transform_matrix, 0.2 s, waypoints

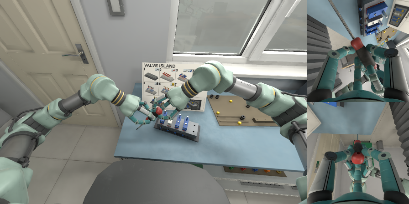R 433 10 999, -4 63 -77, -89 34 32, 22, tips 0 -18 146, 16 10 145, -17 10 145. L 421 48 964, 0 -71 -70, 100 0 0, 29, tips 0 32 147, 14 -8 146, -17 -11 145. Base. Head 5 46. Camera 107 7 1395, 69 6 -72, 8 -100 0
right matrix: -0.462 -0.886 -0.038 0.433 -0.697 0.336 0.633 0.010 -0.548 0.319 -0.773 0.999; gripper: 0.022; thumb: 0.000 -0.018 0.146; index: 0.016 0.010 0.145; middle: -0.017 0.010 0.145
left matrix: 0.003 1.000 0.003 0.421 0.703 0.000 -0.711 0.048 -0.711 0.004 -0.703 0.964; gripper: 0.029; thumb: 0.000 0.032 0.147; index: 0.014 -0.008 0.146; middle: -0.017 -0.011 0.145
base: 0.000 0.000 0.000
head: 0.082 0.798

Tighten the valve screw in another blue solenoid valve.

right matrix: -0.463 -0.886 -0.040 0.433 -0.700 0.337 0.629 0.009 -0.544 0.319 -0.776 0.998; gripper: 0.007; thumb: 0.000 -0.003 0.138; index: -0.001 -0.001 0.136; middle: 0.001 -0.001 0.135
left matrix: 0.002 1.000 0.006 0.421 0.705 0.002 -0.709 0.048 -0.709 0.006 -0.705 0.965; gripper: 0.034; thumb: 0.000 0.034 0.147; index: 0.017 -0.009 0.146; middle: -0.020 -0.012 0.145
